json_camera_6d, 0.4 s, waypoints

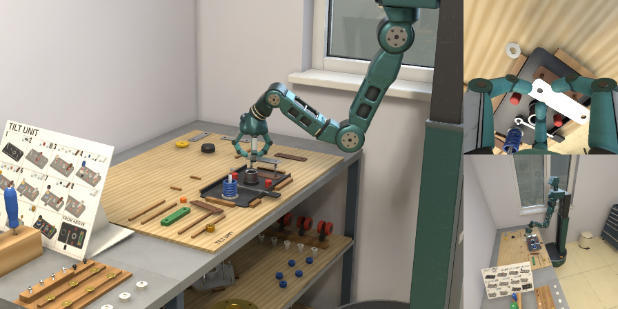R 66 15 2356, -5 93 36, 89 20 -41, 34, tips 0 -23 135, 23 13 136, -23 13 136. Base. Camera 1629, 0 -95 -33
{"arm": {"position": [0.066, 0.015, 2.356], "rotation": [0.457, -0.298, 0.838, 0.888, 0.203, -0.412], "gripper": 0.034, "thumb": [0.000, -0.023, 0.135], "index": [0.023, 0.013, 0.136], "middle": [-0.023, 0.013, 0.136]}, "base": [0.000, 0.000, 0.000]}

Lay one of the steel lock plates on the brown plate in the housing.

{"arm": {"position": [0.066, 0.024, 2.361], "rotation": [0.459, -0.301, 0.836, 0.886, 0.223, -0.406], "gripper": 0.019, "thumb": [0.000, -0.023, 0.135], "index": [0.019, 0.011, 0.134], "middle": [-0.019, 0.011, 0.134]}, "base": [0.000, 0.000, 0.000]}
